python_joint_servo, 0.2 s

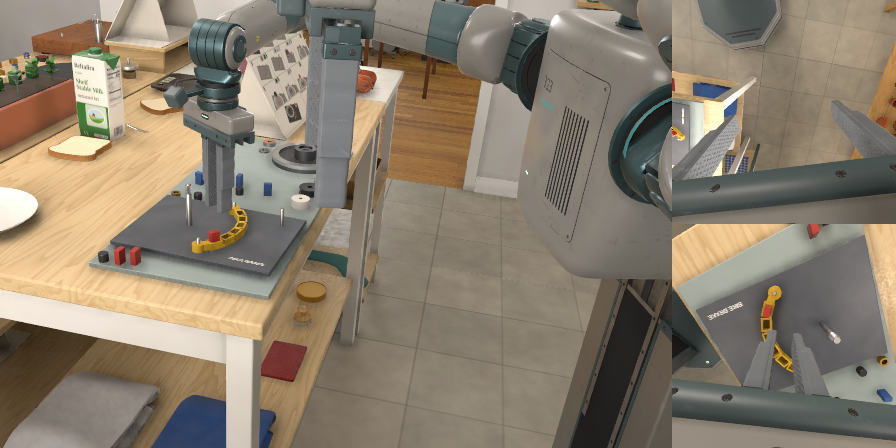R joints 96 44 -99 108 -87 84 25, 583 -227 86, 0 0 -100, 63 -78 0, 22. L joints 132 48 -100 116 125 -97 68, 459 244 353, 0 0 -100, 0 100 0, 128. Torso joints 712. Base. Camera 514 784 565, -12 -88 -45, -99 9 7
right.servo_j([1.684, 0.769, -1.731, 1.888, -1.524, 1.463, 0.431])
right.gripper.move(0.022)
left.servo_j([2.312, 0.844, -1.751, 2.026, 2.173, -1.701, 1.179])
left.gripper.move(0.128)
torso.move(0.712)
base.move(0.000, 0.000, 0.000)

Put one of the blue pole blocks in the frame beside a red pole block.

right.servo_j([1.698, 0.916, -1.730, 1.903, -1.520, 1.486, 0.134])
left.servo_j([2.313, 0.844, -1.750, 2.024, 2.173, -1.702, 1.177])
